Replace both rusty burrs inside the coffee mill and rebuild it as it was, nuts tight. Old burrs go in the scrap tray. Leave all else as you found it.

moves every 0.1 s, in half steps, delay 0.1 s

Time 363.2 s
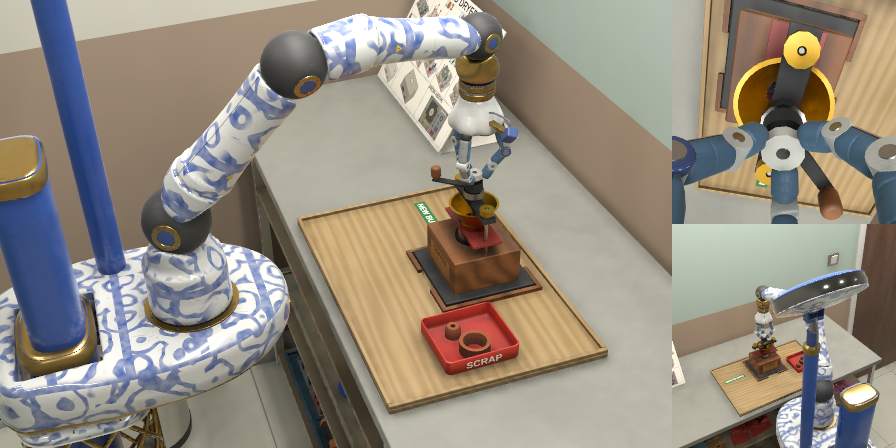C535 R544724604500600500402500521021t500481646i517508646m485509646e474650565

R500500500498612500500
R500500500499612502500
R500500500500614502500
R498500500500612500500
R498500500500612500500
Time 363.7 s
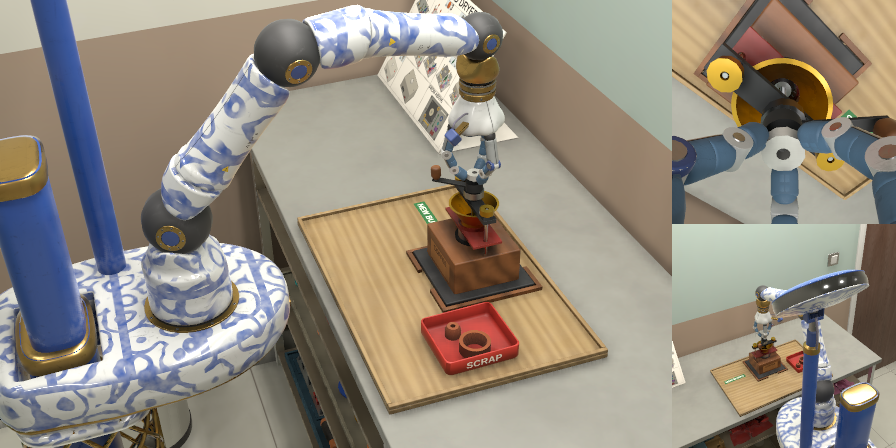C535 R544724604500600500472500596021t500481646i516509646m485509646e471648571

R498500500500612502500
R498500500500612502500
R498500500499612502500
R498500500500612502500
R498500500500612502500
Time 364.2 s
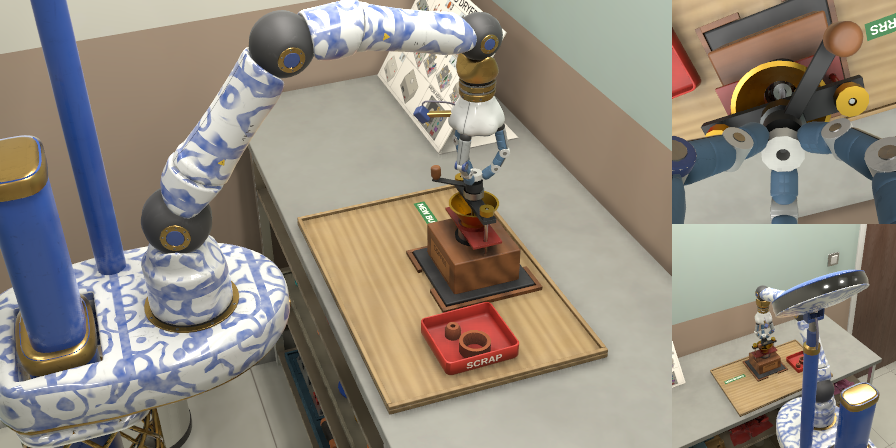C535 R544724604500600500570500571021t500481646i516509646m484509646e470647576

R498500500500612502500
R499500502498612500500i489494494m511491494e496500509
R499500502498612500500
R498500500500612502500
R499500502500612502500
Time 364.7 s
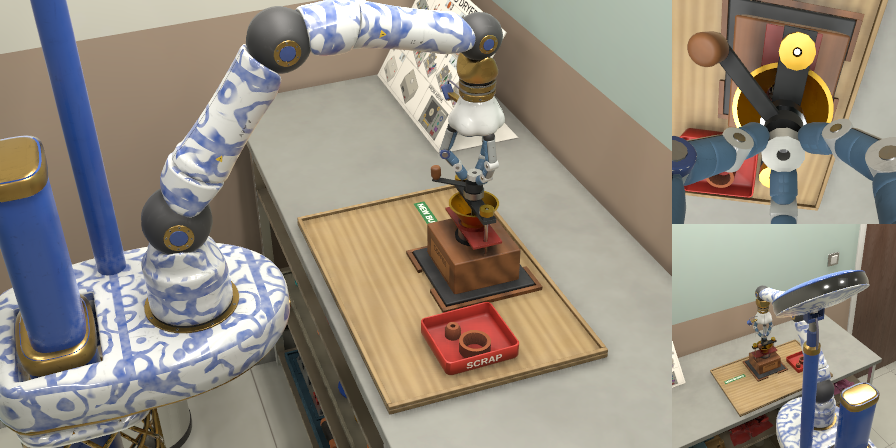C535 R544724604500600500596500472021t500481646i516510646m484509646e468647580

R499500502500614500500
R499500502500612500500
R499500502500612500500
R499500502500612500500
R499500502500612500500
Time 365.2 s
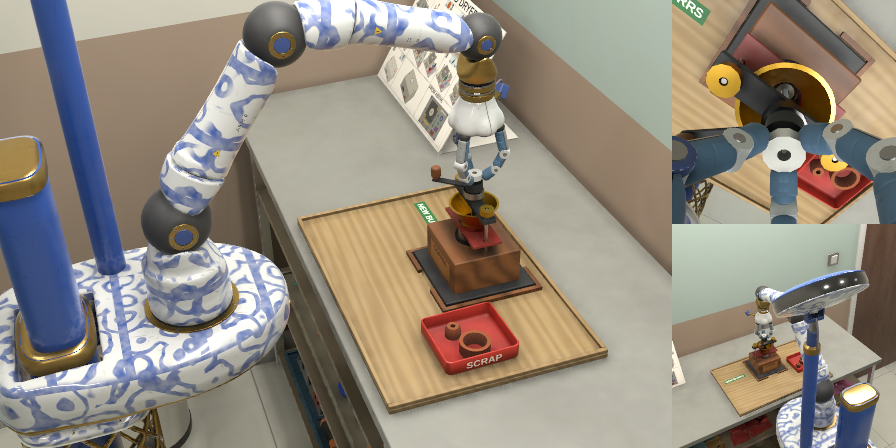C535 R544724604500600500521500402021t500481646i516510646m484509646e467647584

R499500502500612502500
R499500502500612502500
R500500502500612500500
R500500502500612500500
R500500502500608502500
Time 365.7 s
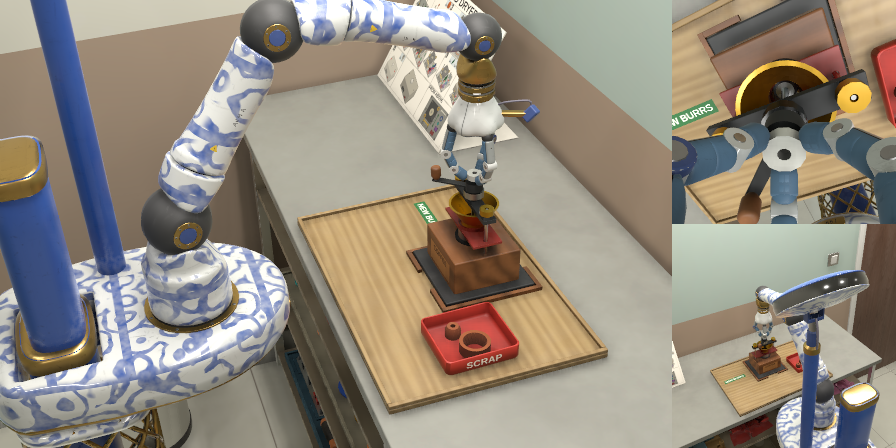C535 R544724604500600500425501434021t500481646i516510646m484509646e466647589

R500500502499600502500e497506528
R498502500498574500500e492514556
R499502502500548500500e488524573
R500500502500524500500
Ri488495495m511493494e497508521
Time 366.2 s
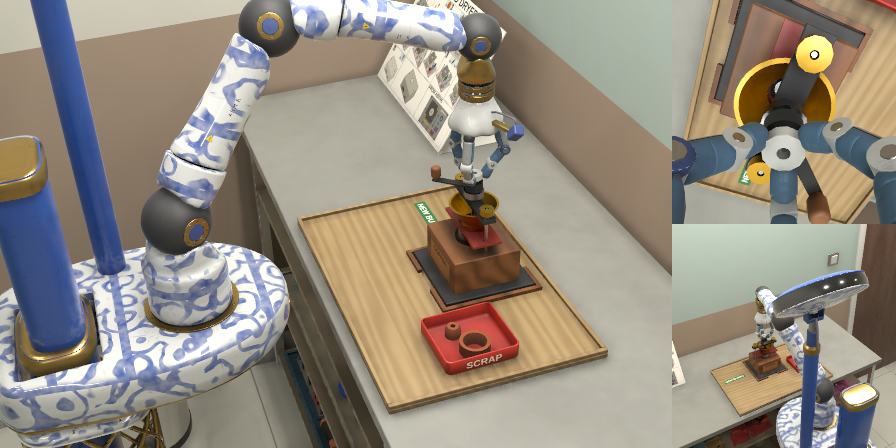C535 R544724604500600501401500490021t500481646i517509646m485509646e464651601

hold
hold
R500498500t500506497i491495496m508494496
R500498500500498500500t500502499i497498499m503498499
R500498500500494500500t500499500i501500500m499500500
R500496500500486500500t500499500i501501500m499500500
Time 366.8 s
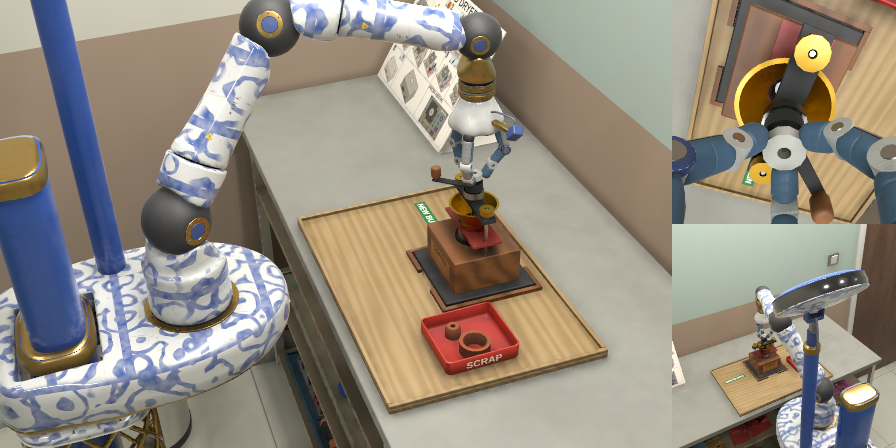C535 R544724604500600500401500489022t500480646i517510646m485509646e464651602

R500496500500462500500t500498500i501501500m498501500
R500498500500436500500t500498500i502501500
R500498500500412498500t500496500i503501500m497502500
R500500500500398498500t500498500i503501499
R500500500500392500500m496502500
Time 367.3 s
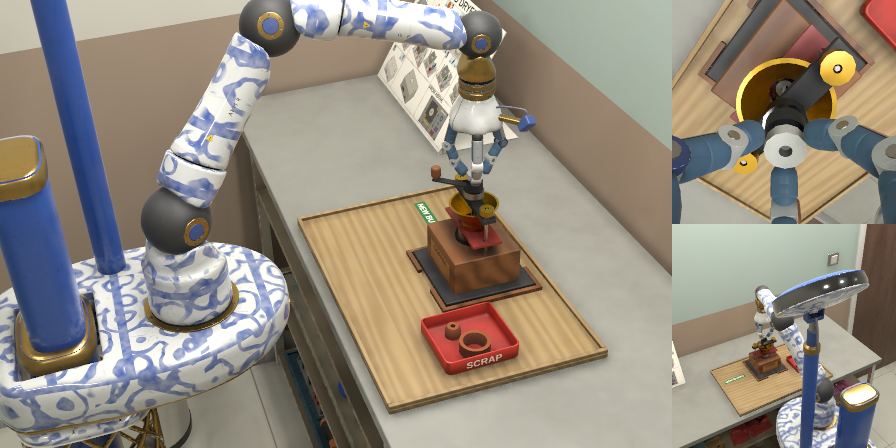C535 R544723604500600500422500437030t500477646i521511647m482511647e464649598

R500500498500392500500t500499500i501501500
R500500498500392500500
R500500500500392500500
R500500502502392500500t500499500
R500500500502392500500
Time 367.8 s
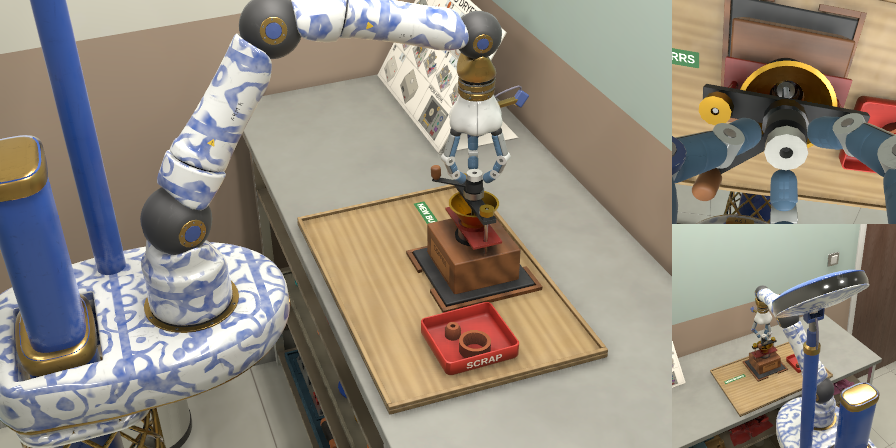C535 R544723604500600500514500401034t500475646i522513646m478512647e465648593

R500498498500392498500
R500500500500392498500
R500500500500392500500
R500500498500392500500
R500500500500392500500
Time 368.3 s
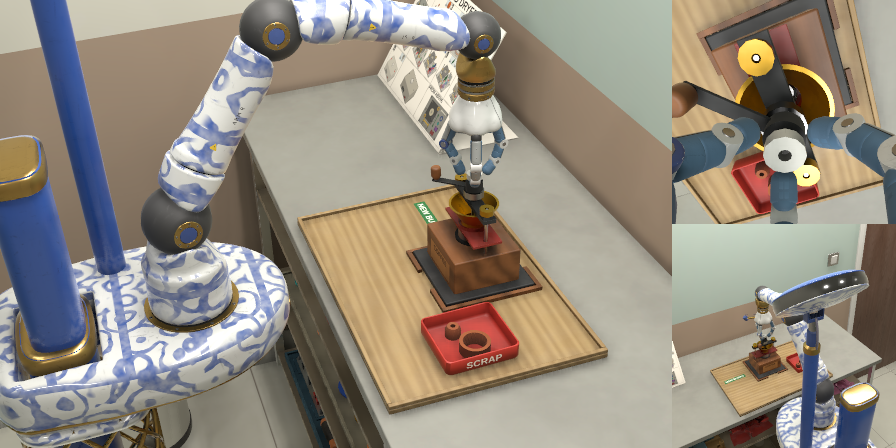C535 R544723604500600500592500462035t500475646i522513646m478512647e466647587

R500500500500392500500
R500500500500392500500
R500500500500392500500
R500500500500392500500
R500500500500392500500
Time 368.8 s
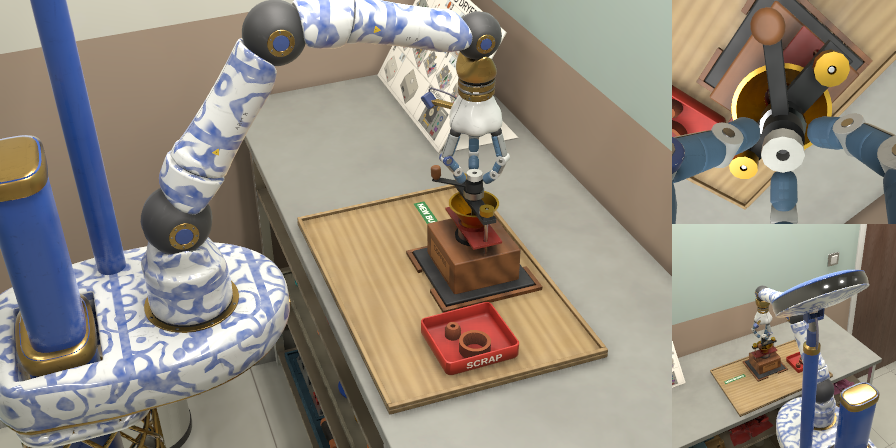C535 R544724604500600500580500560035t500475646i522513646m478512647e467646583

R500500500500392500500
R500500498500390500500
R500500498502392500500
R500500500502392500500
R500500500500392498500
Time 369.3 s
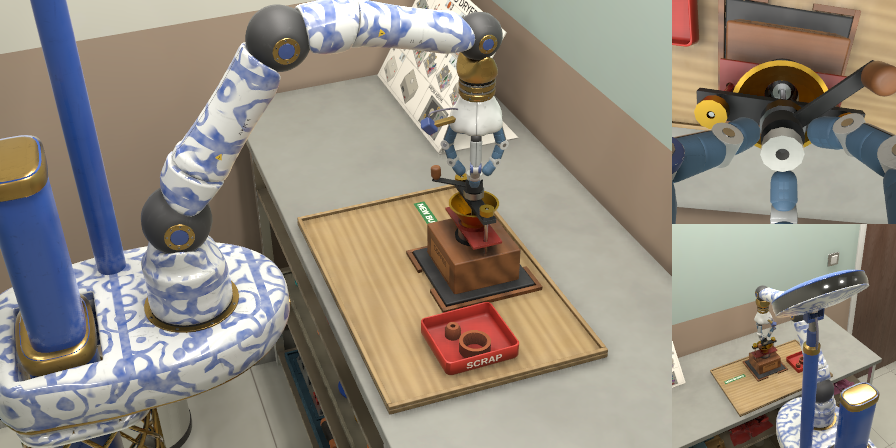C535 R544724604500600500490500599035t500475646i522513646m478512647e469647578

R500500500500392498500
R498500500500392498500
R500500500500392500500
R500500500500390500500
R500500500502392500500e501502489
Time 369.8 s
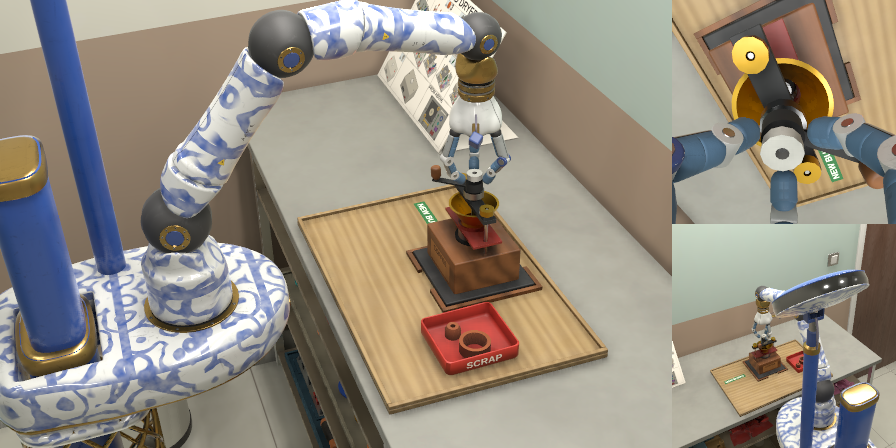C535 R544724604500600500409500542035t500475646i522513646m478512647e471647574

R500500498501398498500
R498500500500406498500e507504478
R498500500500428500500e521514453
R500500498500454500500e529524437
R501498498502480500500
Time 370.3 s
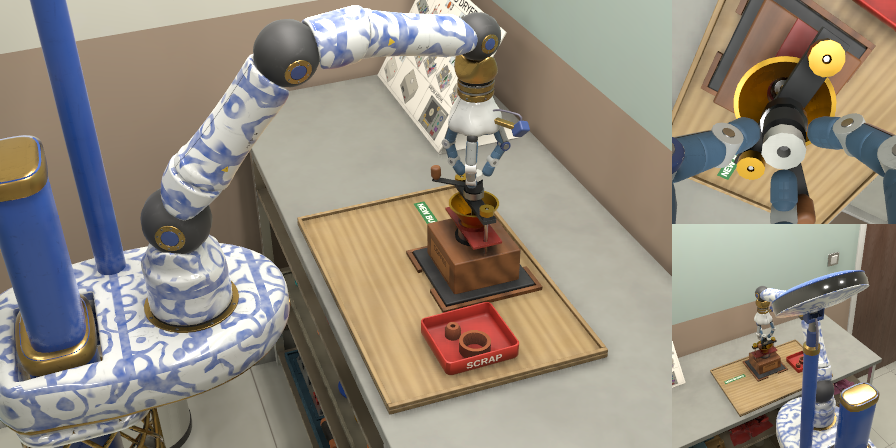C535 R544724604500600500408500461035t500475646i522513646m478512647e474650564

R500498500502494500500
hold
hold
Rt500502500i498499500m502499500
Rt500504500i496498500m504498500
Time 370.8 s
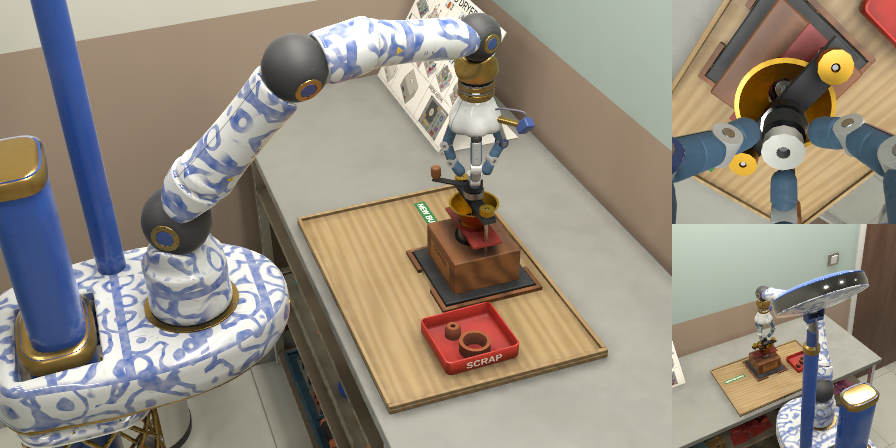C535 R544724604500600500410500456035t500475646i522513646m478512647e475651563

hold
Rt500504500i496498500m504498500
Rt500504500i496498500m504497500
Rt500499500i496498500m504497500
Ri501500500m505497500
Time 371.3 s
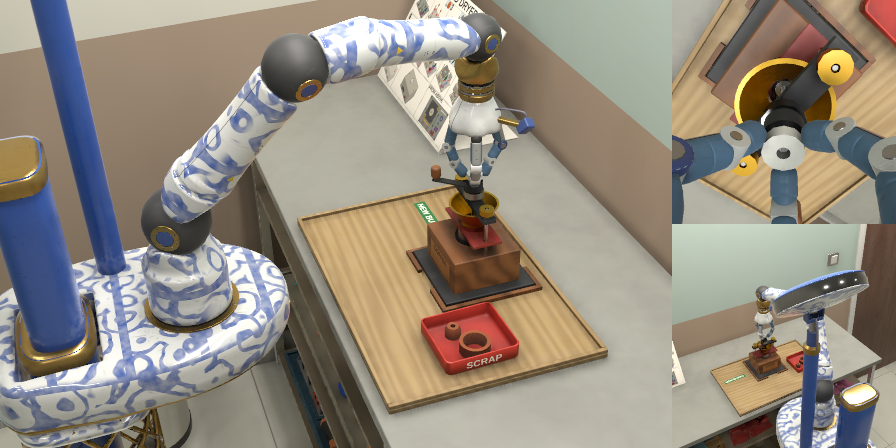C535 R544724604500600500410500456025t500478646i518510647m484509647e475651563

Rt500503499i496498498m504498498
Rt500508497i491495495m509495495
R502500500t500509497i489494495m509495494
R502498500500504500500
R500498500500516500500
R500498500500534500500
R500498500500564500500
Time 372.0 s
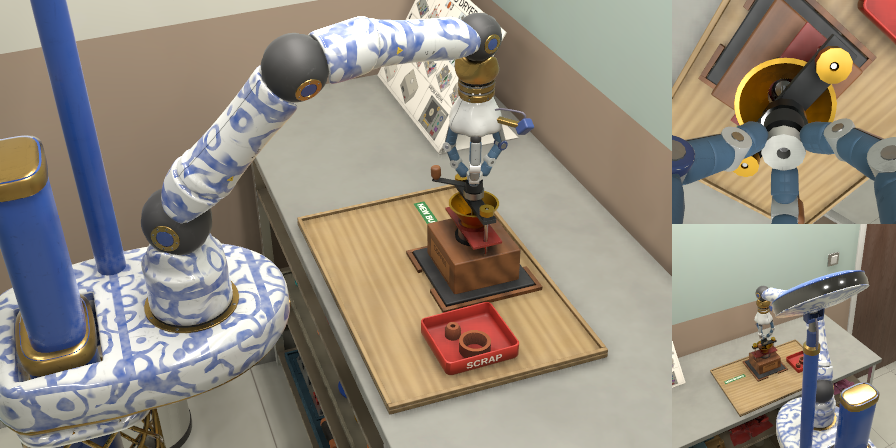C535 R544724604500600500407500464022t500480646i517510646m485509646e474650564

R500498500500590502500
R500498500500604502500m509494495
R500498500499610502500t500509497i489493495m511493495
R500498498499612502500t500510496i487492494m512492494
R500498498500612500500i487492493m512492493
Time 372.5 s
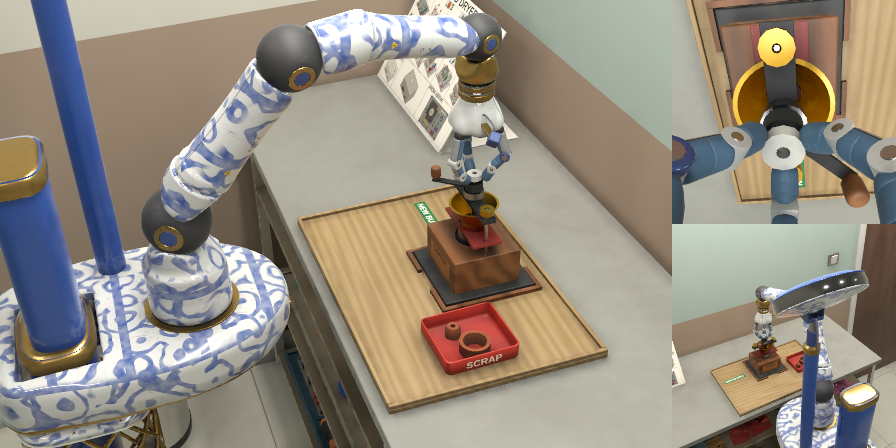C535 R544724604500600500414500551022t500480646i516510646m485509646e472649569

R498498499500612500500m513492493
R498498499500612502500
R498500499499612502500
R498498499499612502500
R498498499500612502500
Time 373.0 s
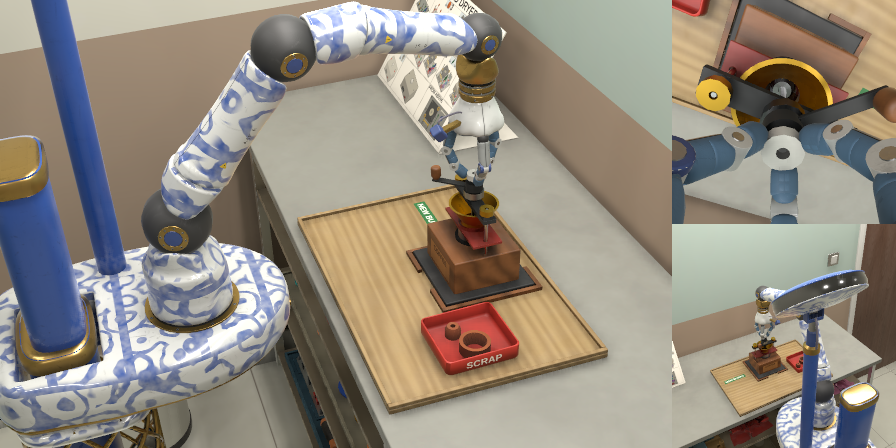C535 R544724604500600500503500600021t500480646i515510646m485509646e470647574

R496498499500614502500
R496498501500614502500e496498509
R496498501500612502500
R496498501500612502500
R496498501500612502500
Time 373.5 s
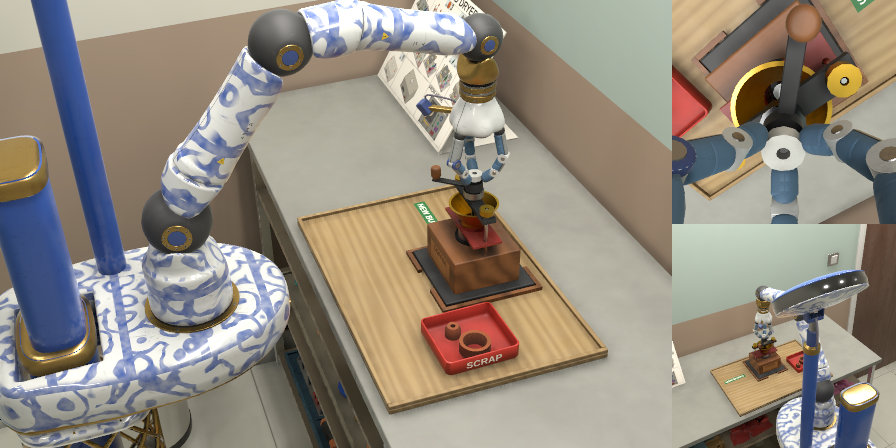C535 R545724604500600500589500545022t500480646i515511646m485509646e469647578

R496498501500612500500
R497498503498612500500
R497498503500612502500
R497498503500612502500
R497498503500610500500
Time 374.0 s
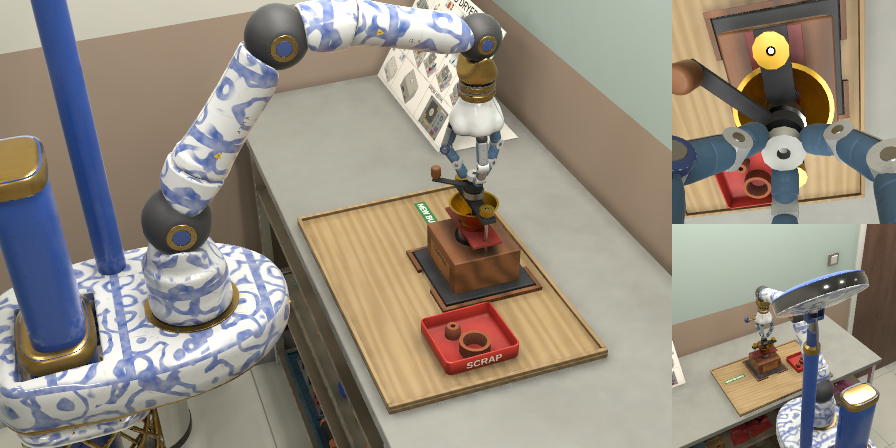C535 R544724604500600500582500443022t500481646i516511646m485510646e467647583

R499498504500612500500
R499498504500612500500
R499500504500612502500
R499498502500612502500
R499498502500612500500i488490493m512491493
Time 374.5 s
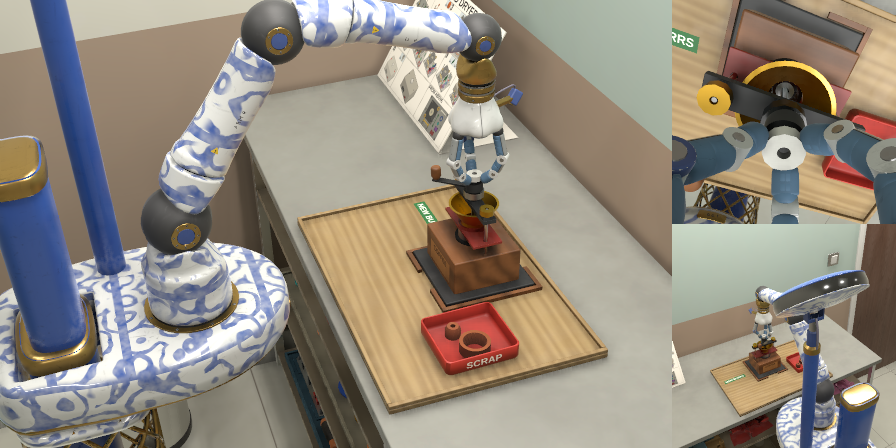C535 R544724604500600500489500401021t500481646i516511646m485510646e466647587

R499498502500612500500
R500498502500610500500
R500498502500608500500
R500500502498600500500
R500500500499574502500e495514547
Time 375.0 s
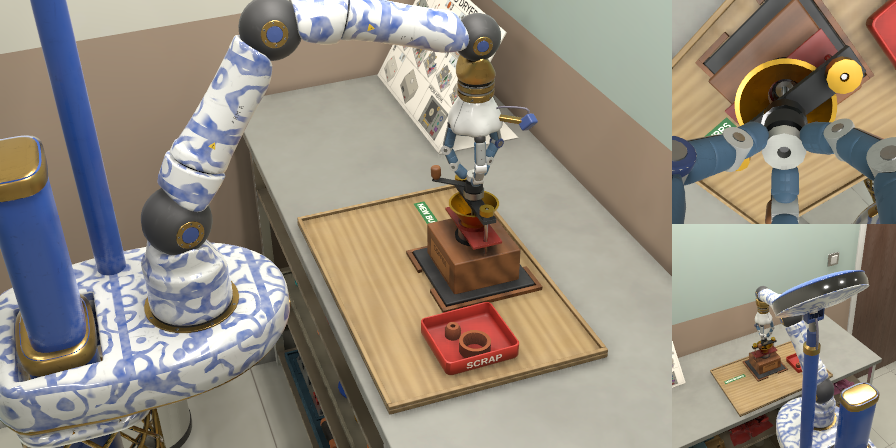C535 R544724604500600500409501459022t500480646i516510646m485509646e465648592

R500500500500548502500e491524568
R500498502500524498500t499511495m511492494
Re497508519
hold
hold
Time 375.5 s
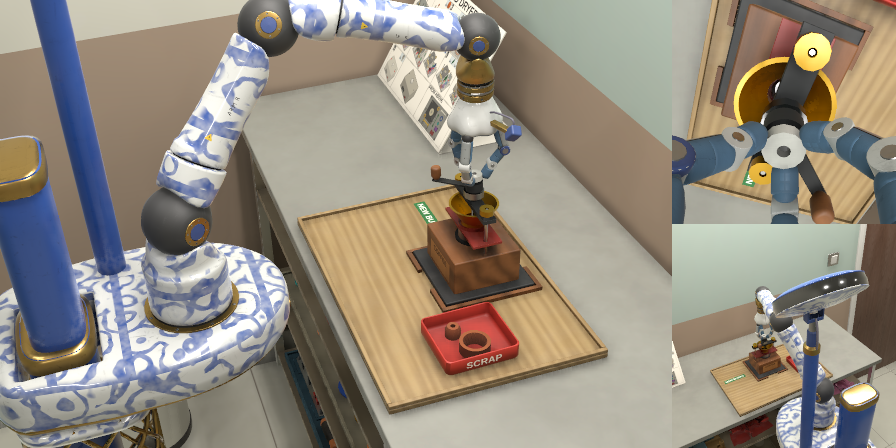C535 R544724604500600500401500490021t500480646i517510646m486509646e463651602

Rt500508497i490494495m508494496
R500496498500498500500t500503499i496498499m503498499
R500494498500492500500t500499500i501500500m499500500
R500494500500482500500t500499500i501500500m499501500
R500496500500456500500t500498499i502501499m499501499
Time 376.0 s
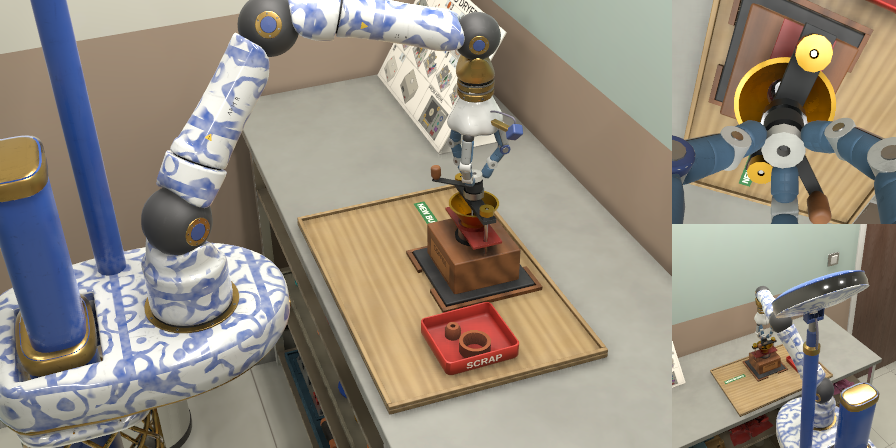C535 R544723604500600500402500483025t500479647i518511647m484510647e463651602

R500498500500428500500t500498499i502501499m498501499
R501498498500406500500t500496500i503501500m497502500
R500500498500394500500t500498500i503501500
R500500500500388500500m496502500
R500500500500388500500t500499500m496502500
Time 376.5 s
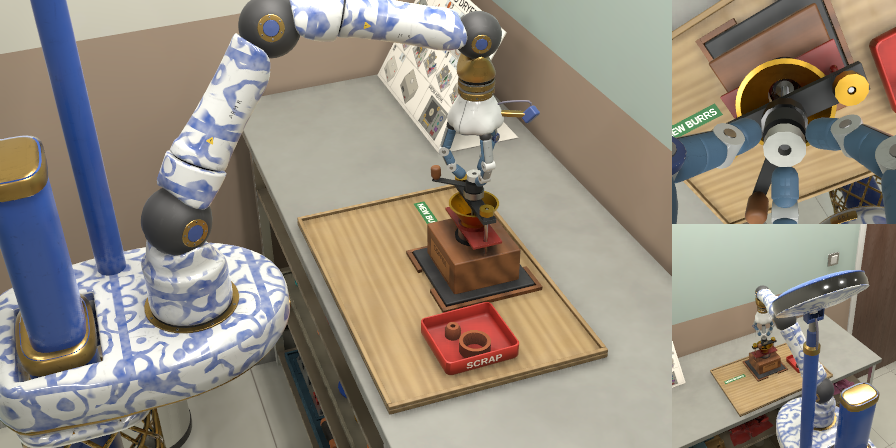C535 R544723604500600500451500413032t500476646i522512646m481512646e464649596

R500500500500388500500
R500500500502386500500
R500500500501386498500
R500500500500388498500
R500500500500386500500
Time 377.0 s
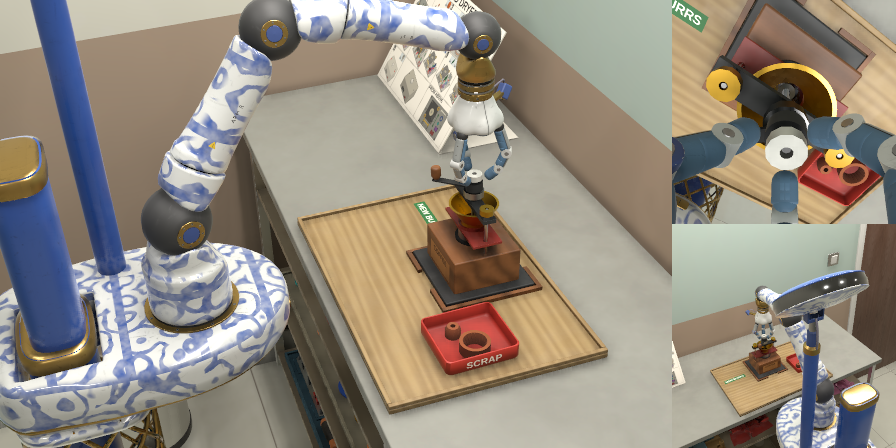C535 R544723604500600500554500416035t500475646i522512646m478513646e465647591

R500500500500386500500
R500500498500388500500
R500500500500388500500
R500500500500386500500
R500500500500388500500
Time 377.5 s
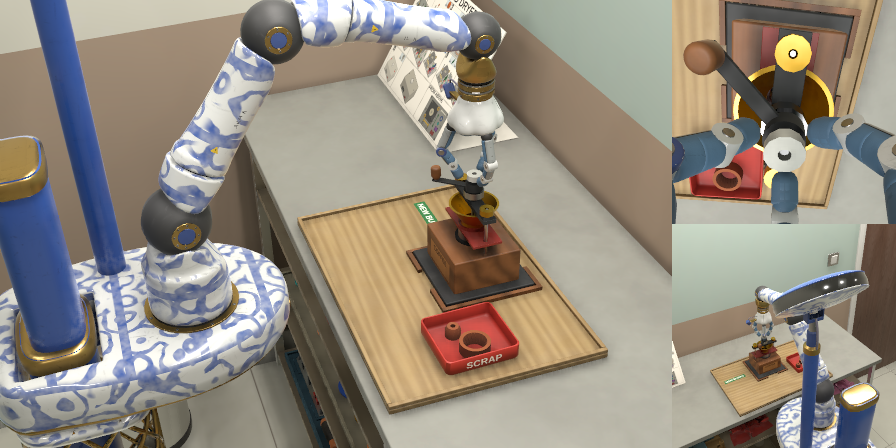C535 R544724604500600500600500508035t500475646i522512646m478513646e466647586

R500500500502386500500
R500500500502386500500
R500500498500388500500
R500500500500388498500
R500500500500388498500
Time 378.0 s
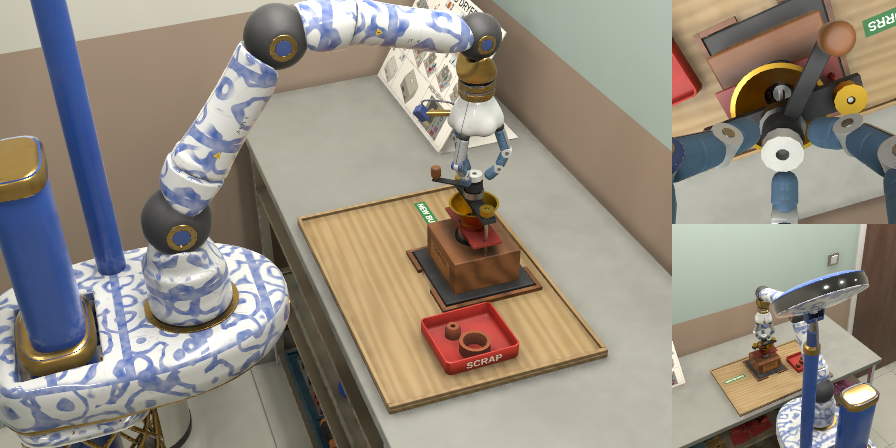C535 R544724604500600500540500592035t500475646i522512646m478513646e468647581

R500500500500386500500
R500500500500386500500
R500500500500386498500
R498500500500388498500
R500500500500388500500
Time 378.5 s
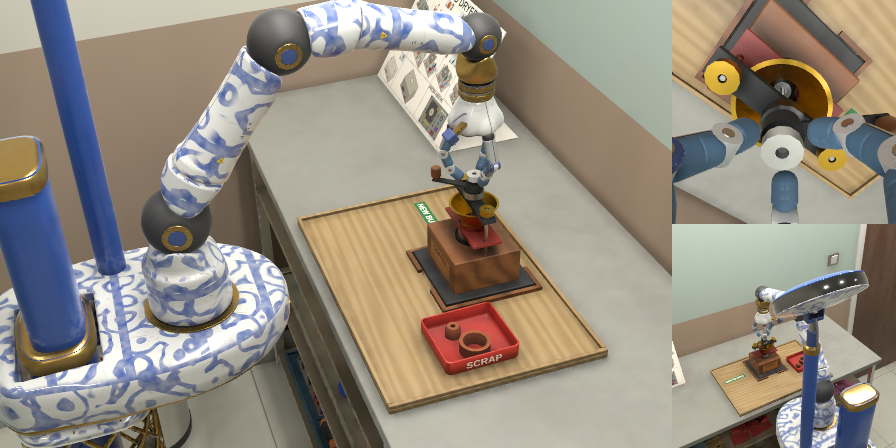C535 R544724604500600500438500578035t500475646i522512646m478513646e469647576

R500500500500386500500e505500488
R500500500502388500500
R500500498502392500500
R500500498500400498500
R500500500500424498500
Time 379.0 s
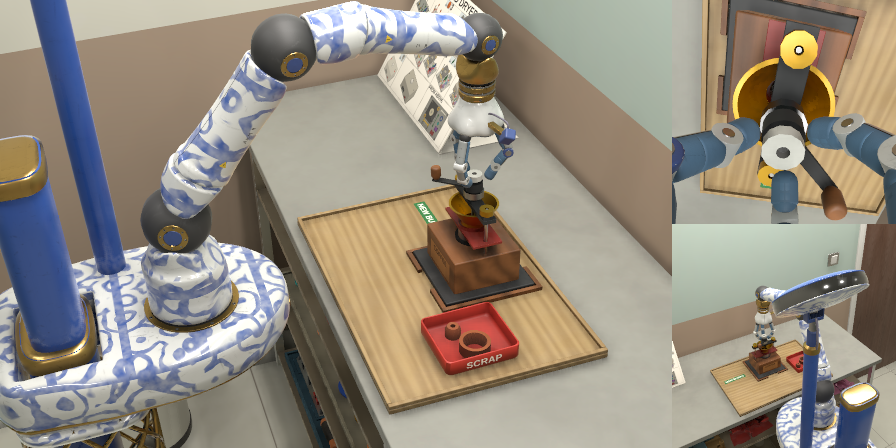C535 R544724604500600500401500487035t500475646i522512646m478513646e471647572

R498500500500452500500e510508475
R500500500502476500500
hold
R499500502500500500500
hold
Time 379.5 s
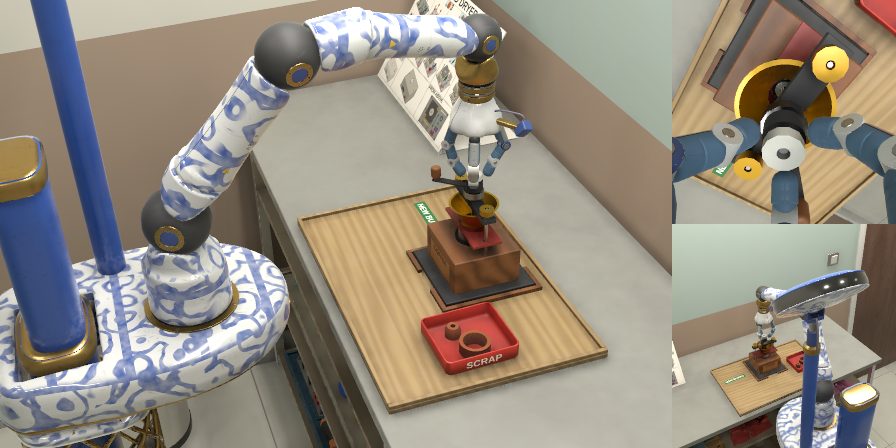C535 R544724604500600500407500464035t500475646i522512646m478513646e472648569

Rt500501500i498499500m502499500
Rt500504500i496498500m503497500
Rm503497500
Ri496498500m503497500
Rt500503500i496498500m504498500
Rt500503500i496498500m504498500
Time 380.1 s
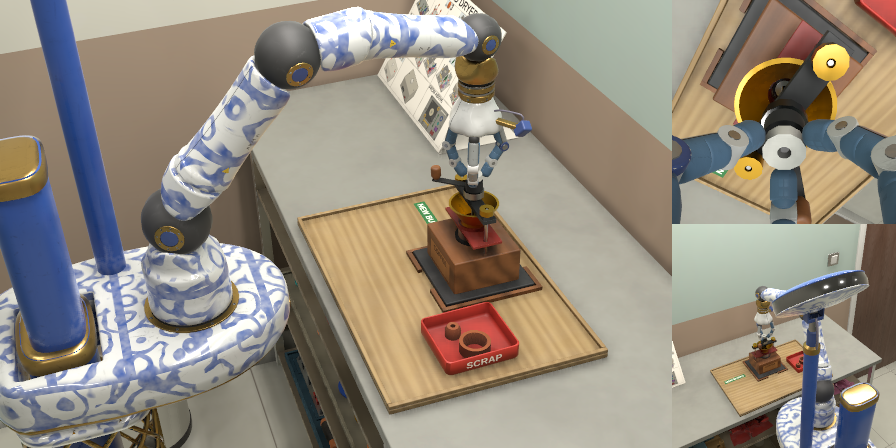C535 R544724604500600500406500465027t500478646i518511646m481510646e472648569

Rt500504500i501500500m504498500
Rt500498500m504498500
Rt500502499i495497498m503499498
Rt500506497i489494495m507496496
R501500498500502500500t500508497i488493495m509495495
R500498500500514500500
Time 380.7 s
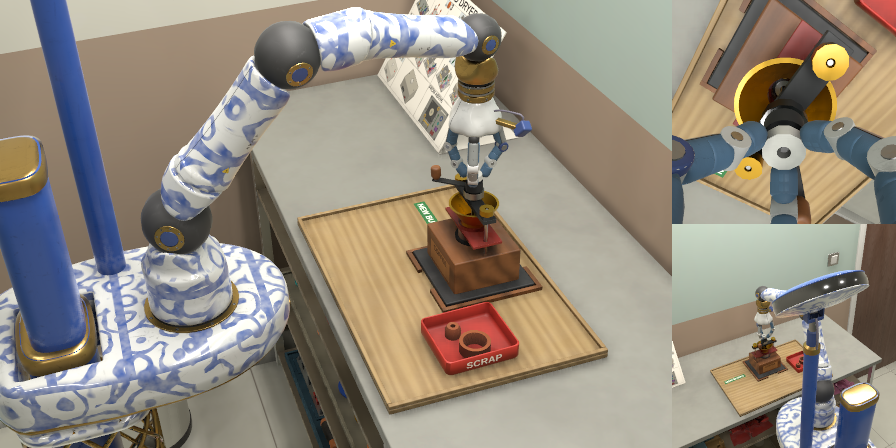C535 R544724604500600500406500465022t500480646i517510646m485509646e472648569

R500498500500532500500i490494496
R500498500500558500500
R500498500500582500500
R500498500500596502500
R500498498500604502500t500508497i487494494m510493495
